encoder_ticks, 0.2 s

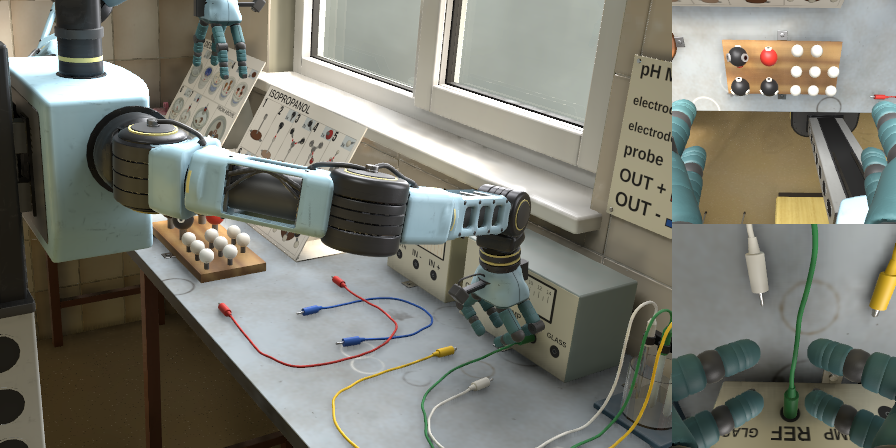R joints 88 56 -101 77 -91 70 110, 567 -370 60, 14 0 -99, -3 100 0, 25, tips 19 -21 109, 19 21 109, -19 21 109, -19 -21 109. L joints 142 60 -106 106 -57 111 -41, 381 265 377, 0 0 -100, 0 -100 0, 112, tips 19 66 131, 19 -66 131, -19 -66 131, -19 66 131. Torso joints 636. Base. Camera -249 -1173 663, 50 79 -36, 85 -52 5
3054,2688,895,2924,1011,2840,3297,25,19,-21,109,19,21,109,-19,21,109,-19,-21,109,3664,2728,838,3255,1403,3306,1579,112,19,66,131,19,-66,131,-19,-66,131,-19,66,131,636,0,0,2048

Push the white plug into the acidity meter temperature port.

3070,2774,857,3022,1028,2888,3265,25,19,-20,110,19,21,109,-19,21,109,-19,-21,109,3664,2726,839,3252,1404,3307,1578,112,19,66,131,19,-66,131,-19,-66,131,-19,66,131,635,0,0,2048
